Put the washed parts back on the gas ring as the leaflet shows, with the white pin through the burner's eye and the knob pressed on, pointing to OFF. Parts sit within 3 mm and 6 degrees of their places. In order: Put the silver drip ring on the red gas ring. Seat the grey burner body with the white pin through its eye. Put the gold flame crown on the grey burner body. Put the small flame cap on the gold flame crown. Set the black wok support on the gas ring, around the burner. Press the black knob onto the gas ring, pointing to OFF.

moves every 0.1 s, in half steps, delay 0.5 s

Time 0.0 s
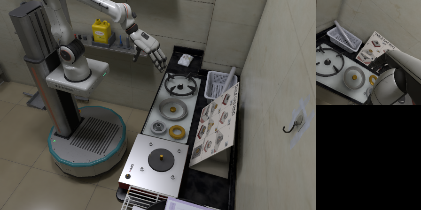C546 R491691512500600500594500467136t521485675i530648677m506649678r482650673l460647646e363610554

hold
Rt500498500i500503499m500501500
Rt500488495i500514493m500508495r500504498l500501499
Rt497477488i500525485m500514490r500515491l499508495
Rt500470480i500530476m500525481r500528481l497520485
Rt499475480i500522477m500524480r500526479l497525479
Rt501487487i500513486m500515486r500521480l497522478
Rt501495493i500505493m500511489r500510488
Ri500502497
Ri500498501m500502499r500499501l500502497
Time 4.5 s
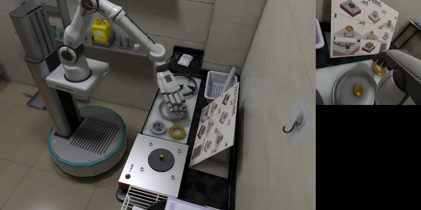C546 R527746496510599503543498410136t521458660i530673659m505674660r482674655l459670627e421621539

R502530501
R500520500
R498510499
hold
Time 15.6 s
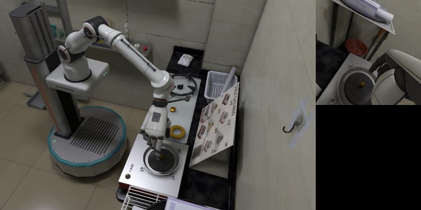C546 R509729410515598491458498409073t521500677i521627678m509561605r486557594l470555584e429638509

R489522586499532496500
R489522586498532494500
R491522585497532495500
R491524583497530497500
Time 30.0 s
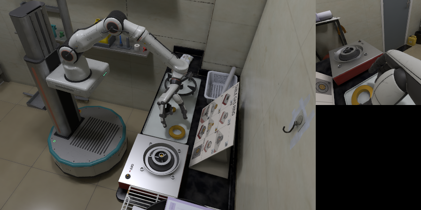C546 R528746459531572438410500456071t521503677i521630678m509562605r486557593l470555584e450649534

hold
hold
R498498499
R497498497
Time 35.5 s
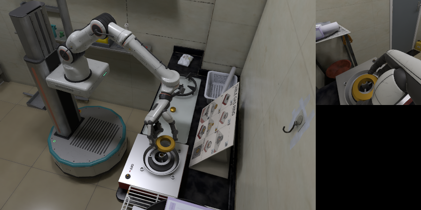C546 R510727406534572440413500451057t521513677i522619678m509564589r486561579l469560572e435641512

R499498502
hold
hold
hold
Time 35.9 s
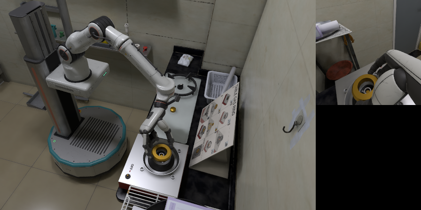C546 R508732399535572440414500450057t521513677i522619678m509564589r486561579l469560572e435643509

R499496502
R499496504
hold
hold
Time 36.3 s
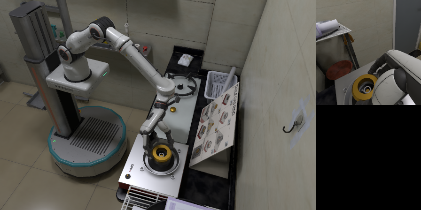C546 R508732399535572440413500450057t521513677i522619678m509564589r486561579l469560572e435643509

hold
R498506501
R498514501502500499500
R498518501
R498518501
R499516502
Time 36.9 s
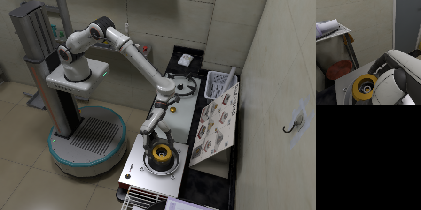C546 R508732400535572440413500450057t521513677i522619678m509564589r486561579l469560572e435643510

R499512502
R499504502
hold
hold
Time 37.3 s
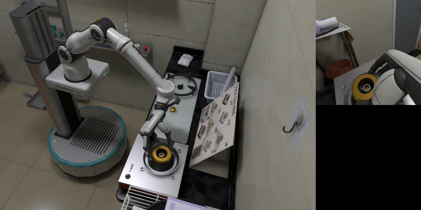C546 R508736400535572440413501450057t521513677i522619678m509564589r486561579l469560572e436645509

R498498501t503521499i501481499
Rt502512501i500491502m500499502r500500501
Rt501495502i500505502m500499507r500499502l501499502
Rt500482501i500523499m500499508r500497508l500500504
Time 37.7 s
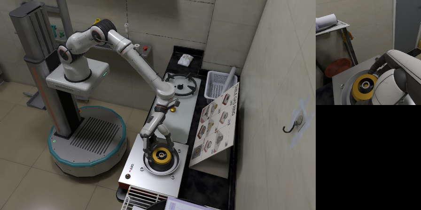C546 R508738400535572440413501450057t521513677i522619678m509564589r486561579l469560572e437645508

Rt500474498i500527497m500498512r500495509l501498506
Rm500499510r500498510l501497509
Rt499488497l501498505
Rt500495499r500501505
Rl500500502
Rr500500501
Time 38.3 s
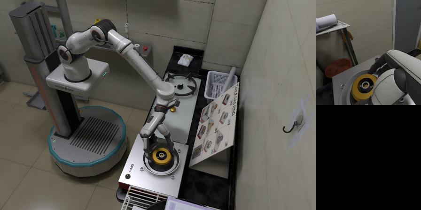C546 R508738400535572440413501450084t522496678i521641678m509562598r486557586l469559576e437645508

hold
Rl501499502
hold
hold
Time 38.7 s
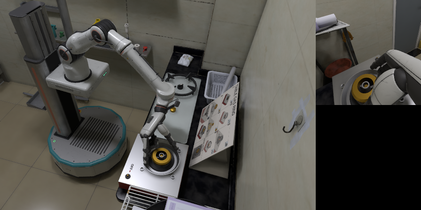C546 R508738400535572440413501450099t521484675i521648676m509562605r486557593l469557581e437645508

hold
R498482501t500507502i500491502
R499464504t500513502i500486502
R502452524t500515501i500484501
R506456548502498501500t500510500i500489500
R510476568503496503500t500508499i500490499
R511498582503496503500t500510500i500489500
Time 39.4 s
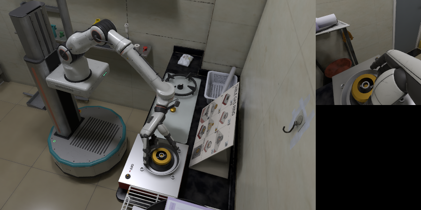C546 R508738400535572440413501450099t522484675i521647676m509562605r486557594l470555585e437645509

R511514588501496502500t500511500i500488500
R514520593502496501500t500511500i500487495
R514526593503496503500t500510500i500488489
R514528593503494503500t500509498i502488481
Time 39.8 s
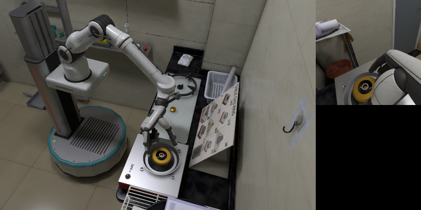C546 R509729407535573441414501449073t522501677i521629678m509562605r486557594l470555585e434639514

R514530593505494503500t500509492i501496491
R512528594505496503500t500510484i501497491
R513528596503496503500t500508484i500498495
R514528593503494503500t500504489
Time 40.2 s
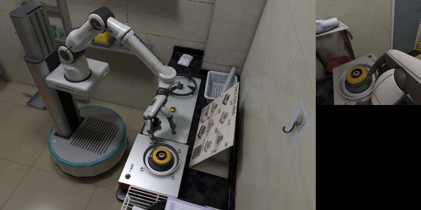C546 R512733427536574443416500446051t522514677i521611675m509562605r486557594l470555585e435635523

R514528592505494503500t500503495i500500499
R514528593505494503500t500503501i501496499m500500499r500500499l500500499
R514528593503496503500t501500498i500499500m500500501r499500500l501500500
R514528592503496503500t500502499i500497499m499500500r500500499l500500499
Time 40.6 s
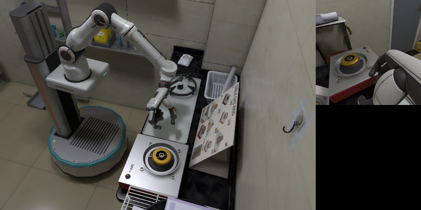C546 R515739448536576446418499443033t522528665i523602659m509562605r486557594l470555585e437634531

R514528592505494503500t501500497i500502501r500500501l500500501
R514526592505494503500t501500498
R512526586503496503500t501500498
R511522574503496503500t500500499
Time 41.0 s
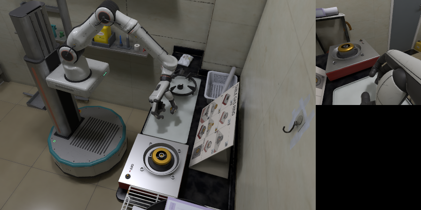C546 R518746469536578449420498440027t522532659i524599656m509562605r486557593l470555584e440636539

R508516556
R505510536
R502504516502498499500
hold
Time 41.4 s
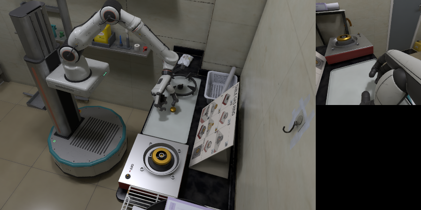C546 R521752489536580451422497437028t523532655i524600657m508562605r486557594l470555585e444639547

hold
hold
hold
R497498497
